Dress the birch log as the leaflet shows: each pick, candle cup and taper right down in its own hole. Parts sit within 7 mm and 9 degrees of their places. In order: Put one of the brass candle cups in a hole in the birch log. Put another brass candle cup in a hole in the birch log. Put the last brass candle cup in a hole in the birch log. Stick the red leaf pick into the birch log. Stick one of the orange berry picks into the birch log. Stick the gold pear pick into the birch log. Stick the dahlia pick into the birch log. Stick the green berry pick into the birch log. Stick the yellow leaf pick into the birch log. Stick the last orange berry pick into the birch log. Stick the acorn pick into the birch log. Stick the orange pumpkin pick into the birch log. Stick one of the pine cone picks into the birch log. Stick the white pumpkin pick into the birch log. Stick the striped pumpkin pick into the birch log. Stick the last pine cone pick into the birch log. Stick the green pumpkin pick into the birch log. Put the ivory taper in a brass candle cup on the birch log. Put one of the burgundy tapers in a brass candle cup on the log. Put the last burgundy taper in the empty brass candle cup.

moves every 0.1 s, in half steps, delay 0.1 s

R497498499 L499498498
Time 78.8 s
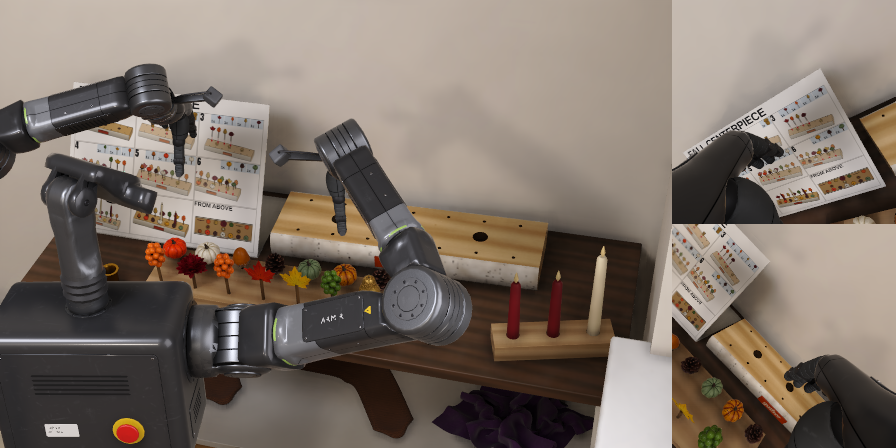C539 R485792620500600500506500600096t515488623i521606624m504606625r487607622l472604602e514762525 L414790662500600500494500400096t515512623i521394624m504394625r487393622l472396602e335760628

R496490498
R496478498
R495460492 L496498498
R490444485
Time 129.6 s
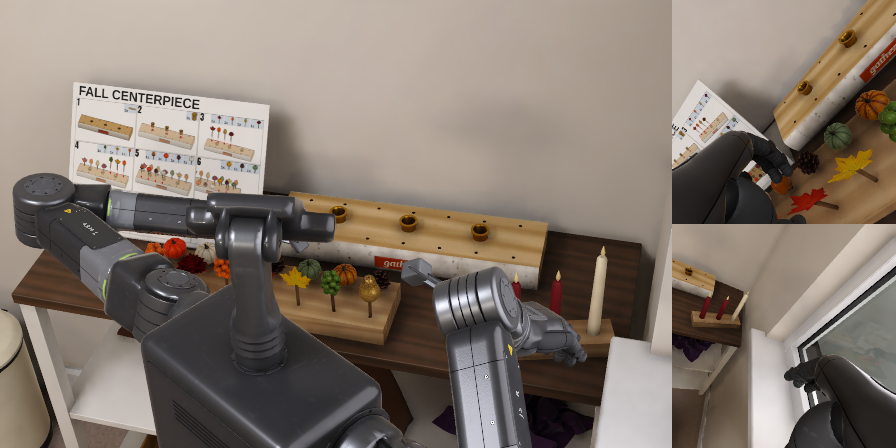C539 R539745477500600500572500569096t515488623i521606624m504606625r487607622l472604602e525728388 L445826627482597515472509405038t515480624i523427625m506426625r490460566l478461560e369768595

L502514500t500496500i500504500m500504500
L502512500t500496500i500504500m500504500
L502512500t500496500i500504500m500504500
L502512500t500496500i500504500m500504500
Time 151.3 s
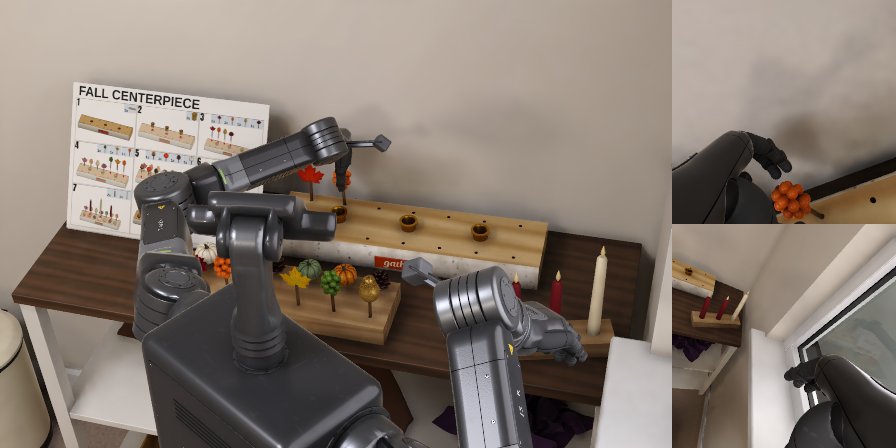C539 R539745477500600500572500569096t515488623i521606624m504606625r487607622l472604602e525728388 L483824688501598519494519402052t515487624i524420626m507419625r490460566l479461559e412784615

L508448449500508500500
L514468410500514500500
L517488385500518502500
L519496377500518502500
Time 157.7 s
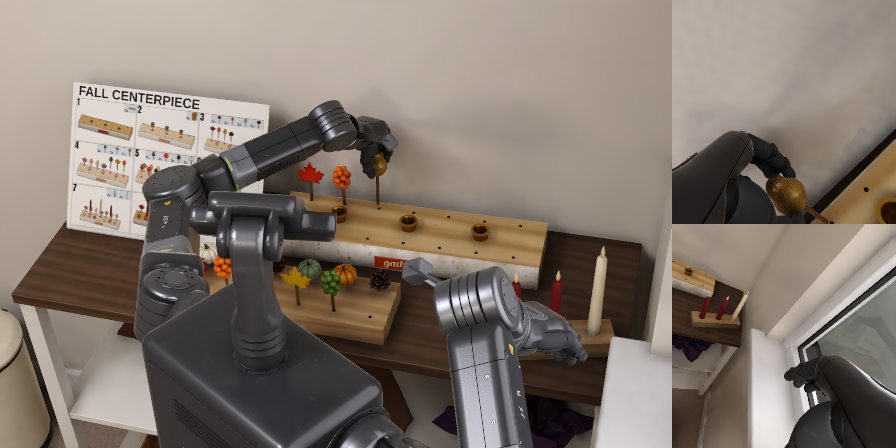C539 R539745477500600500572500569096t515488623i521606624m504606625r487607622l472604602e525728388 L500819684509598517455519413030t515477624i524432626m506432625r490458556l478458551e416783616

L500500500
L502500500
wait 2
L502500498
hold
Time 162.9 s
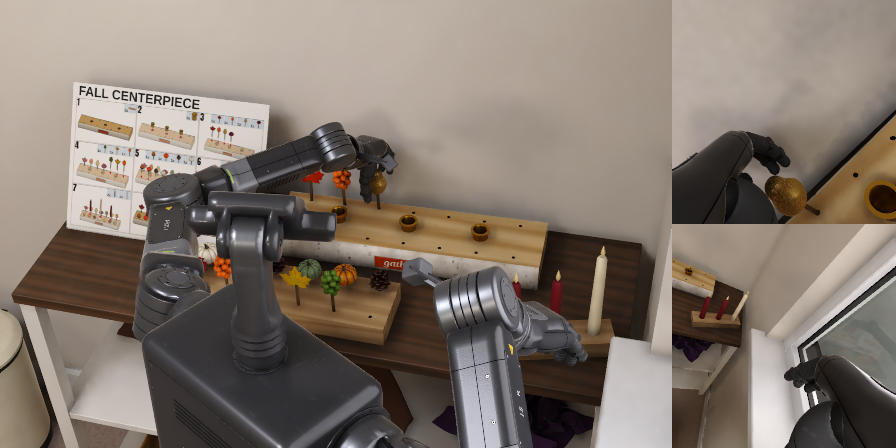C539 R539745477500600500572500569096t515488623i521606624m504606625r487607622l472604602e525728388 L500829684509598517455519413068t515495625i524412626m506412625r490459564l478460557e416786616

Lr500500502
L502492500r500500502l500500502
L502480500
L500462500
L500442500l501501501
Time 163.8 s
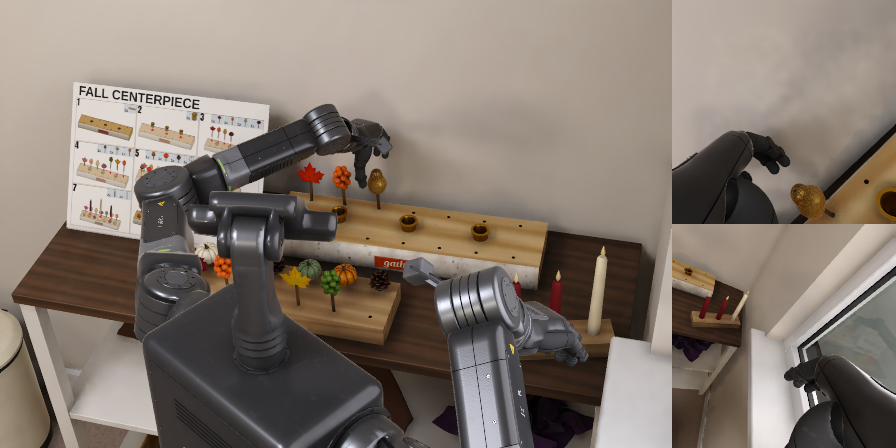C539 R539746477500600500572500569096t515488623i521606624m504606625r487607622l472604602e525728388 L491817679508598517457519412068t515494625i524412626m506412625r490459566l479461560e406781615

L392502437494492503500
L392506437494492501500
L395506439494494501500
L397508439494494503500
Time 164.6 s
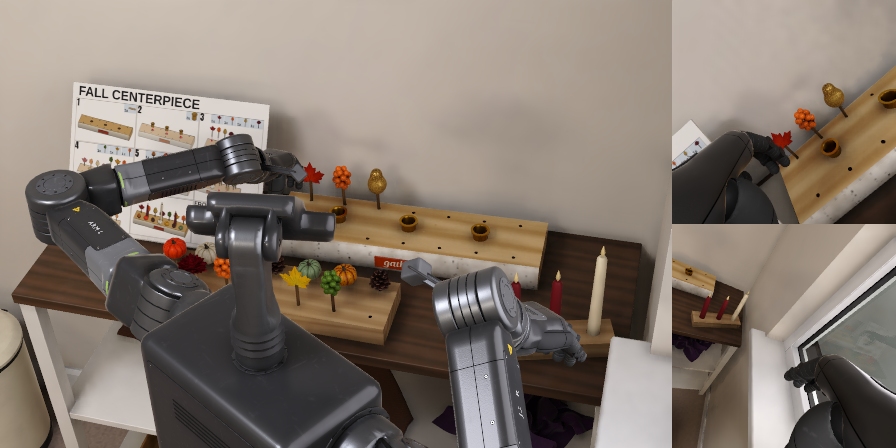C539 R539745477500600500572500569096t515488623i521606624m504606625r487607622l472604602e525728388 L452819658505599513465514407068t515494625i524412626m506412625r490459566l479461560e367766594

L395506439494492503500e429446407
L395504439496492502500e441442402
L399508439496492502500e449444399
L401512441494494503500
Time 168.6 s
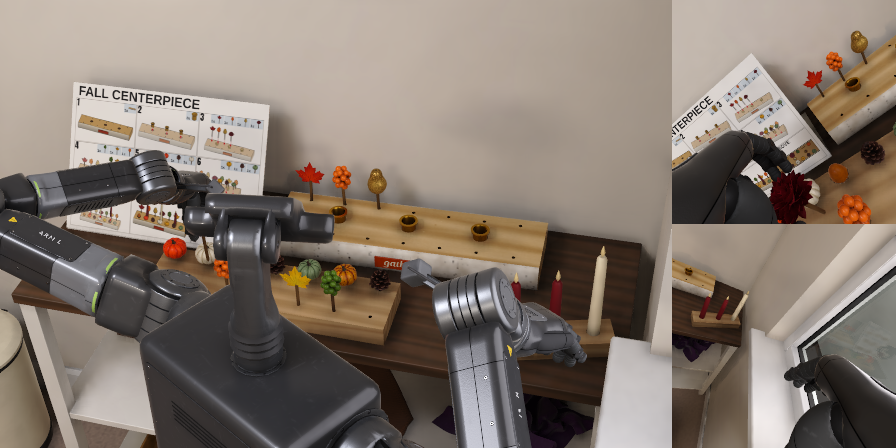C539 R539745477500600500572500569096t515488623i521606624m504606625r487607622l472604602e525728388 L427810642502600508474508404050t515486624i524421625m506422625r490459557l479460553e355750573

L616496551
L616500551502500500500
L618502549r499499499l500499499
L618502549
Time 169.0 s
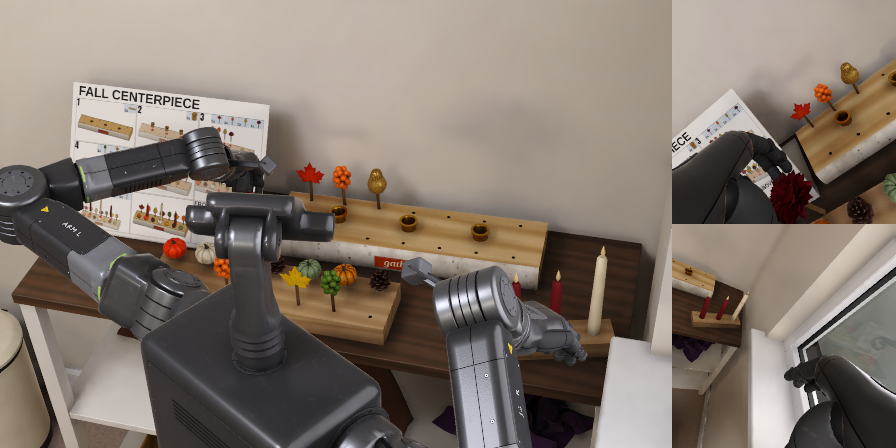C539 R539745477500600500572500569096t515488623i521606624m504606625r487607622l472604602e525728388 L447809650502600508474508404050t515486624i524421625m506422625r490458557l478459552e369765595

L618502549
L618504549e613570572
L618504549
L618504549
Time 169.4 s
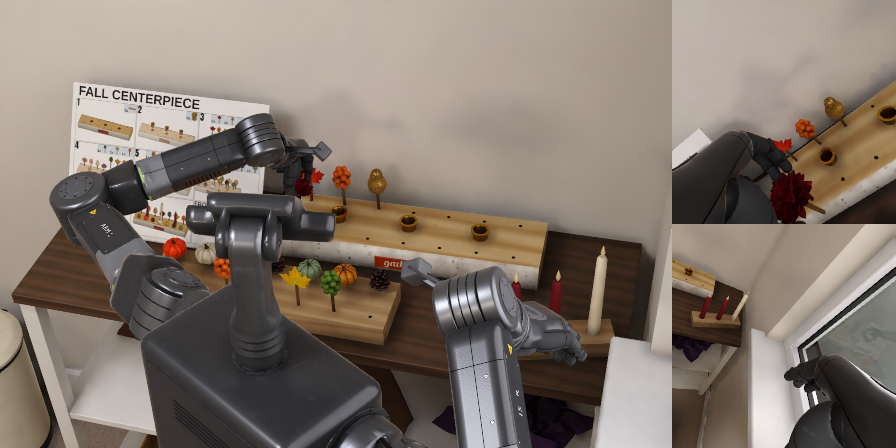C539 R539745477500600500572500569096t515488623i521606624m504606625r487607622l472604602e525728388 L469810660502600507474508404050t515486624i524421625m506422625r490457556l478458551e391779609

L616504549
L616504549
L616504551
L614506550e625500516
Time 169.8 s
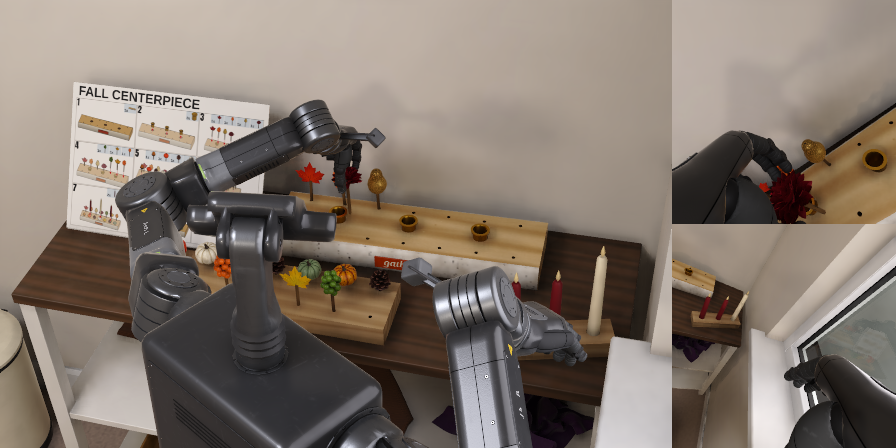C539 R539745477500600500572500569096t515488623i521606624m504606625r487607622l472604602e525729388 L494811670502600507474507404050t515486624i524421625m506422625r490457556l478458551e415785616

L608512548
L600518545
L578532536
L553538526
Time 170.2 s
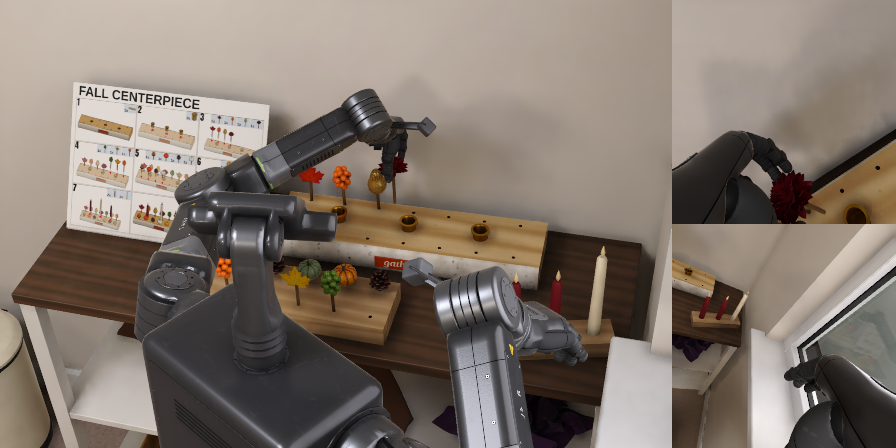C539 R539746477500600500572500569096t515488623i521606624m504606625r487607622l472604602e525729388 L512814677501600507474507404050t515486624i524421625m506422625r490457556l478458551e437785616

L526538515
L509530507
hold
hold
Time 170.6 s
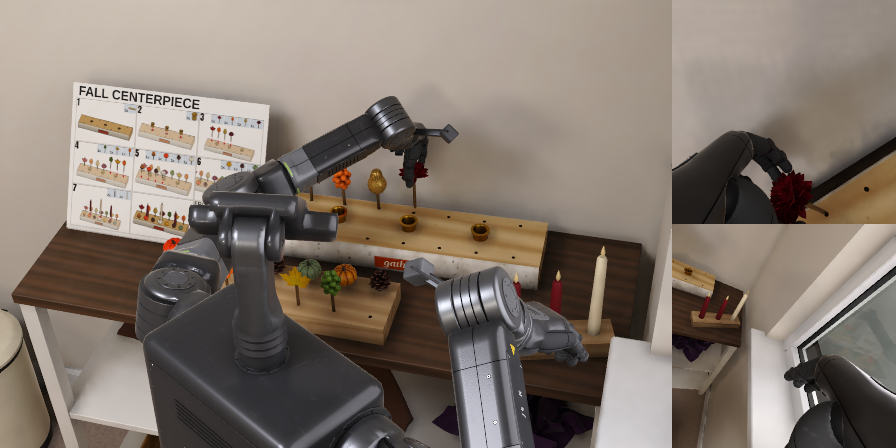C539 R539746477500600500572500569096t515488623i521606624m504606625r487607622l472604602e525729388 L517821679502600508474508404050t515486624i524421625m506422625r490457556l478458551e441787614

hold
hold
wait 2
L498500500
hold
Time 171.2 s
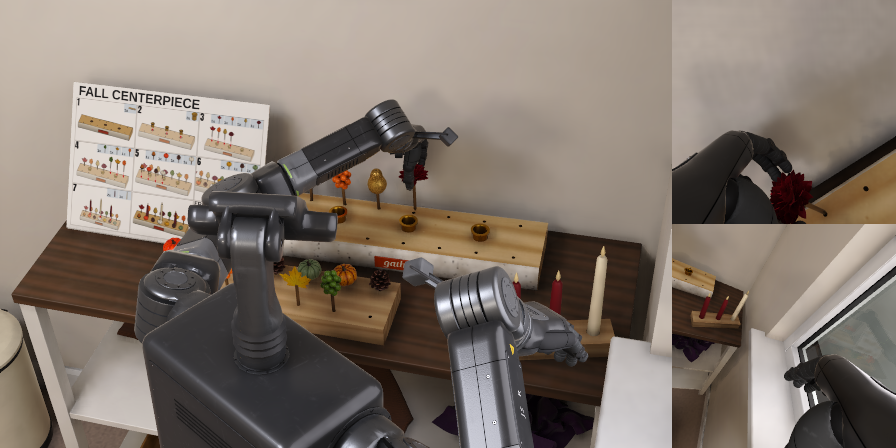C539 R539746477500600500572500569096t515488623i521606624m504606625r487607622l472604602e525729388 L517821679502600508474508404050t515486624i524421625m506422625r490457556l478458551e441787614

L498500500
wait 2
L498500502
L498502504t502490499
L496506504
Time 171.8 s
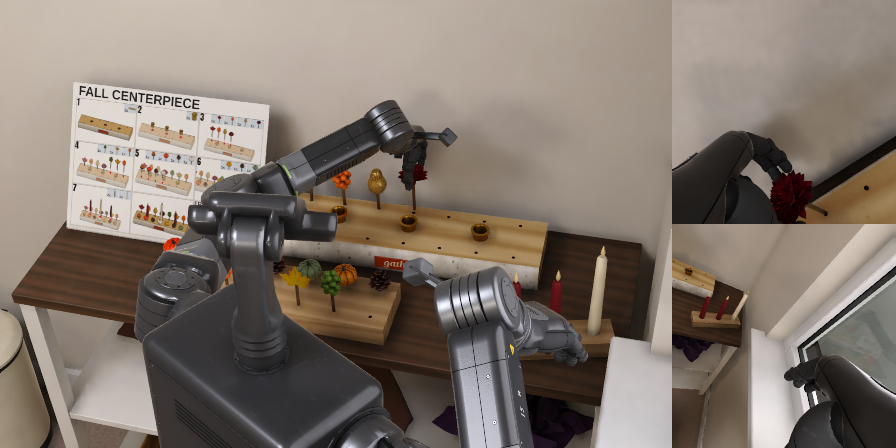C539 R539746477500600500572500569096t515488623i521606624m504606625r487607622l472604602e525729388 L517821679502600508474508404050t515486624i524421625m506422625r490457556l478458551e441787614

L498508502
L498510500
L500510500
L500510500
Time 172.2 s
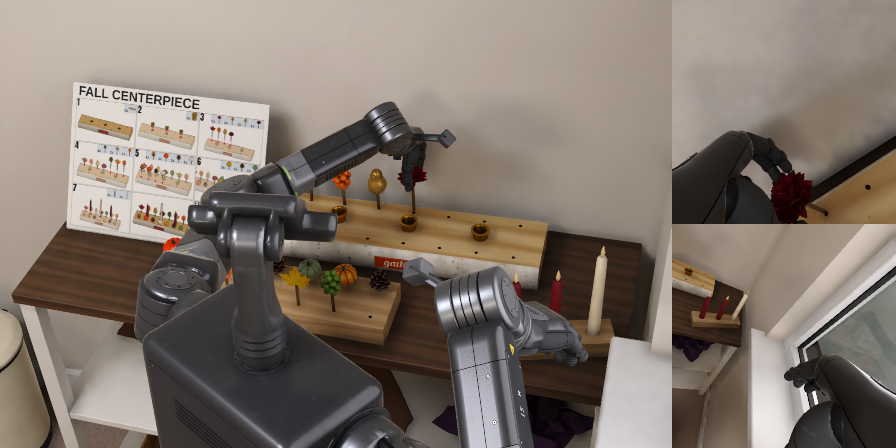C539 R539746477500600500572500569096t515488623i521606624m504606625r487607622l472604602e525729388 L517823680502600508474508404050t516487624i524421625m506422625r490457556l478458551e440788614

L500512500t499489499
L502512500
L502512500
L502510500
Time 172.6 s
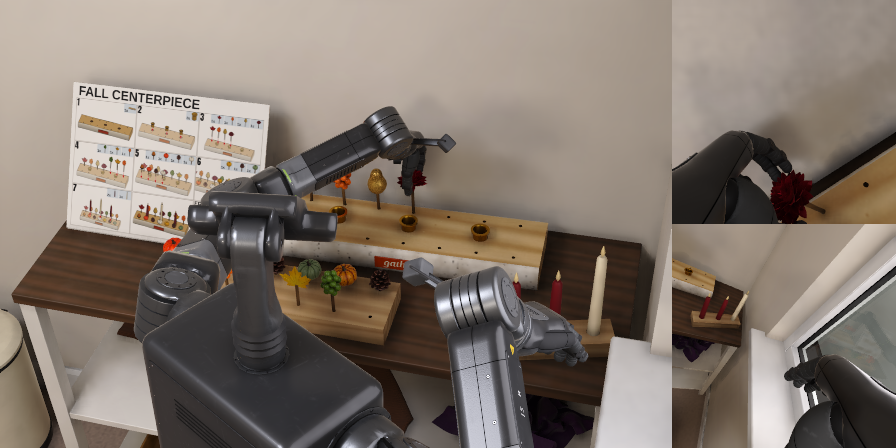C539 R539746477500600500572500569096t515488623i521606624m504606625r487607622l472604602e525729388 L517825680502600508474508404050t515486624i524421625m506422625r490457556l478458551e441789614

L500510498
L500510498
L500510498
L500512500
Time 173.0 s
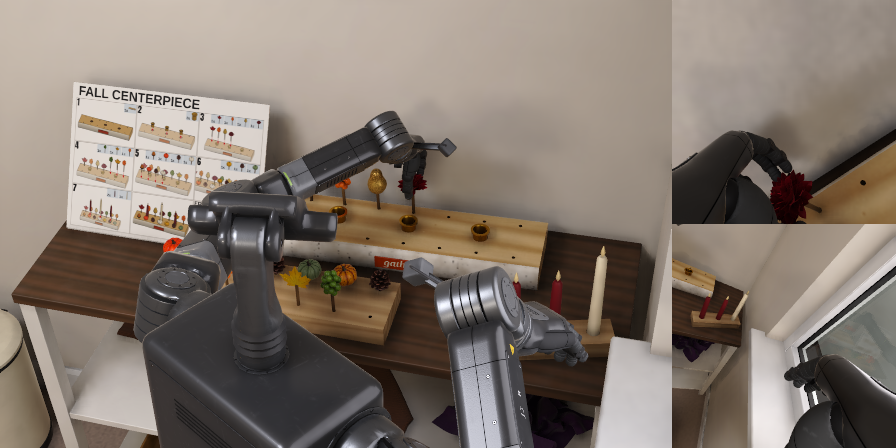C539 R539746477500600500572500569096t515488623i521606624m504606625r487607622l472604602e525729388 L517828680502600508474508404050t515486624i524421625m506422625r490457556l478458551e440790614

L502512500
L502512500
L500510500
L500510500
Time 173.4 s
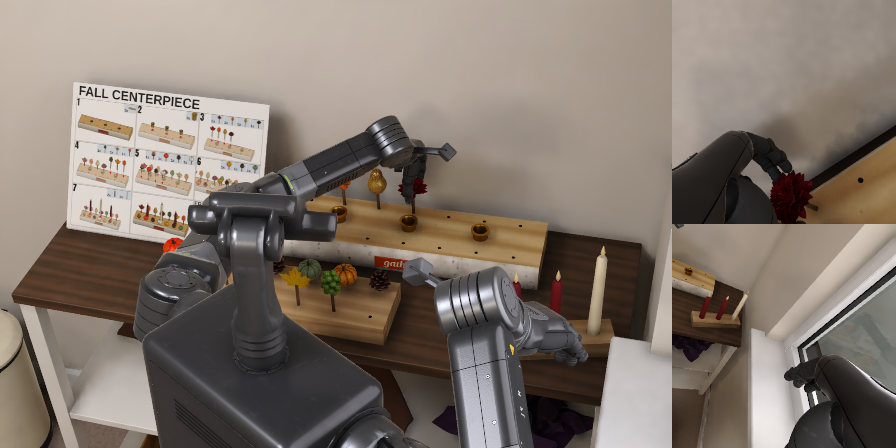C539 R539746477500600500572500569096t515488623i521606624m504606625r487607622l472604602e525729388 L517830680502600508474508404050t515486624i524421625m506422625r490457556l478458551e441791613

L500510500
L500508500
L500506500
hold
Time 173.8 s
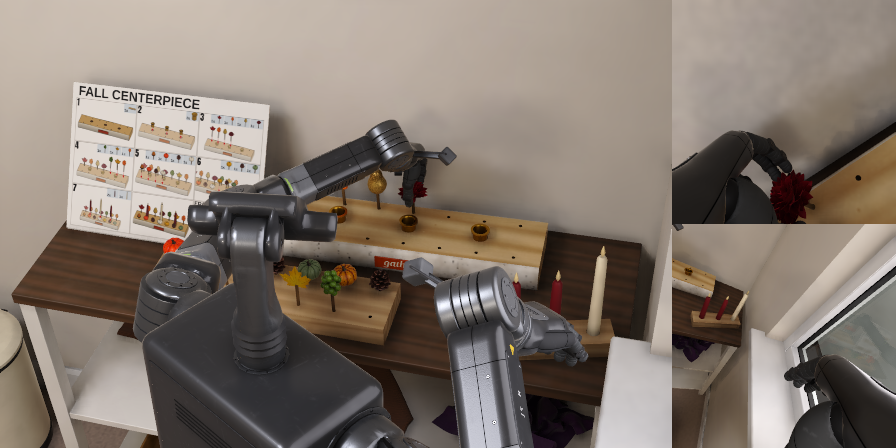C539 R539746477500600500572500569096t515488623i521606624m504606625r487607622l472604602e525729388 L517831680502600508474509404050t515486624i524421625m506422625r490457556l478458551e441792613

hold
L500502500t501495500i499503500m500503499
Lt501500500i500501500m500501500
Lt500501500i500499500m500499500
Lt500501500i500498500m500498500
Lt500502500i500497500m500497500
Lt500503500i500497500m500497500
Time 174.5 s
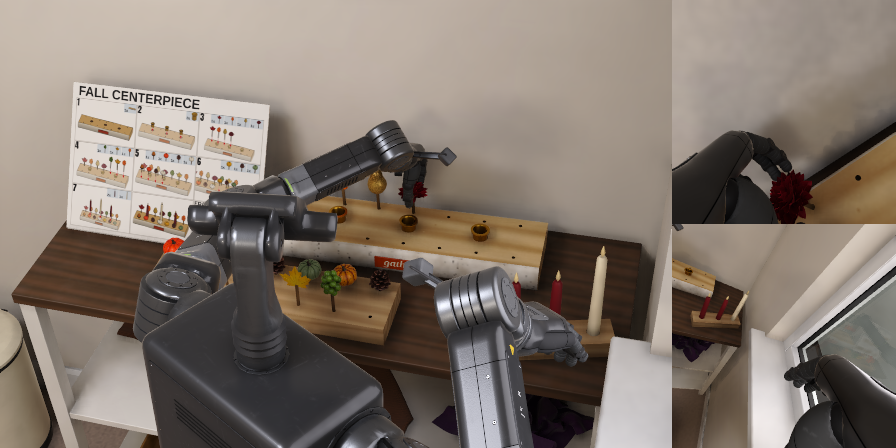C539 R539746477500600500572500569096t515488623i521606624m504606625r487607622l472604602e525729388 L517832680502600508474508404054t515488624i524419625m506420625r490457556l478458551e441792613

Lt500504500i500495500m500494500r500500503l501502502
Lr500501504l500501503
Li500498500r500502507l501502506
Ll500501504
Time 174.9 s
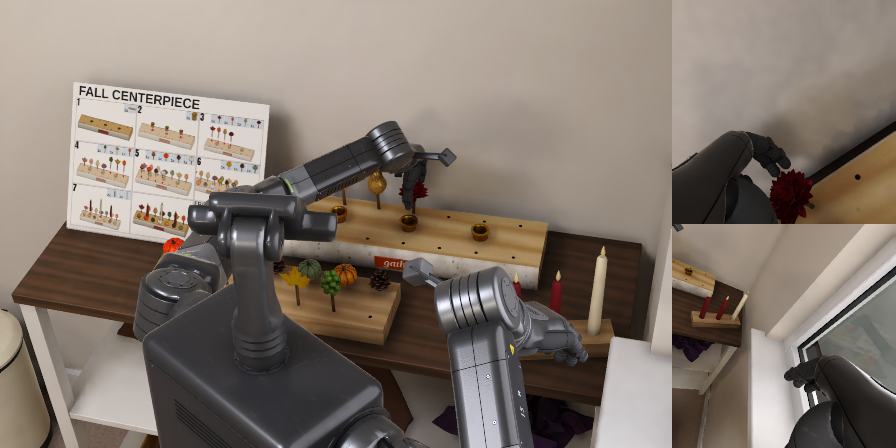C539 R539746477500600500572500569096t515488623i521606624m504606625r487607622l472604602e525729388 L517832680502600508474508404063t515492624i524414625m506414625r490459560l478460554e441792613

Lr500499503
Lr500500502l500500502
L500492500r500500502
L500480500r500501502
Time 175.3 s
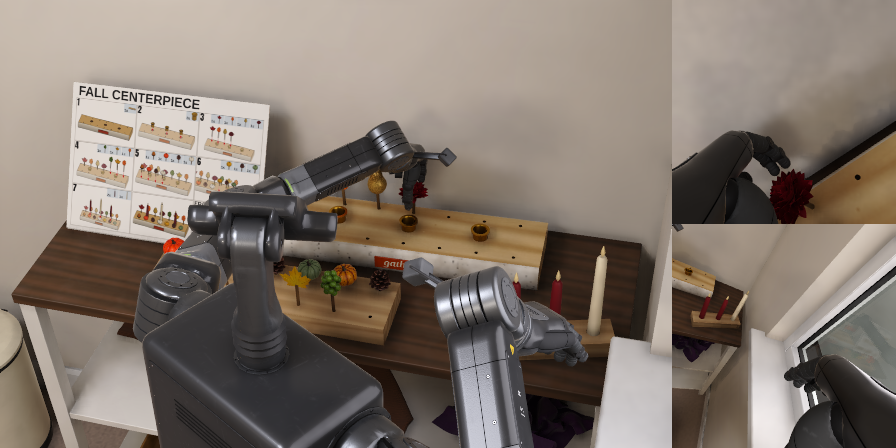C539 R539746477500600500572500569096t515488623i521606624m504606625r487607622l472604602e525729388 L517832680502600508474508404063t515492624i524414625m506414625r490459564l478460558e441792613

L498464496l501500501
L495448492
L483446472502504500500r500500501e463482510
L463456440502506500500l500500501e427492510
